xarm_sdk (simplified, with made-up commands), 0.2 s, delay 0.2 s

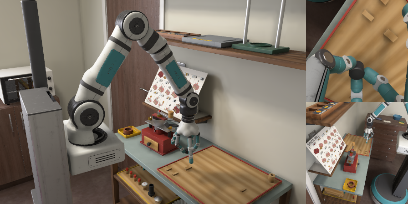R 505 -36 171, 1 0 -100, 99 -14 1, 16, tips 0 -15 145, 91 -30 144, 9 13 145, -10 13 145, -100 -32 140. Camera -193 -948 818, 46 82 -34, 87 -49 0
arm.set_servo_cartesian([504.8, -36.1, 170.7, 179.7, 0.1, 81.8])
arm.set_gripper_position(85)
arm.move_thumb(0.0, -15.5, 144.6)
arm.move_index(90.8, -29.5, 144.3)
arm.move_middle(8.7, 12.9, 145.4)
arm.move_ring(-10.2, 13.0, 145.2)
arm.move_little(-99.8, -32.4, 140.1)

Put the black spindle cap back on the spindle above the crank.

arm.set_servo_cartesian([516.6, 21.5, 244.4, 179.8, 0.2, 82.3])
arm.set_gripper_position(6)
arm.move_thumb(0.0, 1.6, 133.3)
arm.move_index(89.9, -29.1, 144.7)
arm.move_middle(-0.6, -0.9, 136.4)
arm.move_ring(-0.6, -0.5, 136.2)
arm.move_little(-99.7, -32.3, 140.6)
